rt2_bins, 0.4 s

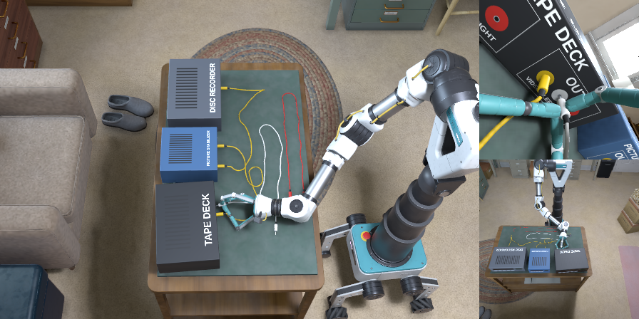R 733 -51 45, 94 -25 -24, -11 -87 48, 5, tips 0 -4 164, 12 8 167, -7 1 167. Base. Camera 778 775 1785, -7 -50 -86, -99 11 2

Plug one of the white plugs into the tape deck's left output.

0 129 128 128 128 128 128 255 128 127 129 130 130 130 127 129 129 128 128 128
